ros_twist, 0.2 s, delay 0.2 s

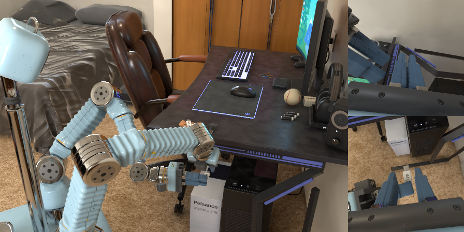R 519 -175 734, 40 40 -82, 71 -70 0, 34. L 504 -185 686, 80 -60 0, 0 0 -100, 7. Camera -54 -1049 1473, 40 79 -47, 89 -45 0

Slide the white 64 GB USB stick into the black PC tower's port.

right_twist: {linear: {x: 0.000, y: 0.000, z: 0.000}, angular: {x: 0.00, y: 0.00, z: 0.00}}
right_gripper: {position: 0.034}
left_twist: {linear: {x: 0.003, y: 0.008, z: -0.024}, angular: {x: -0.07, y: 0.05, z: 0.00}}
left_gripper: {position: 0.000}
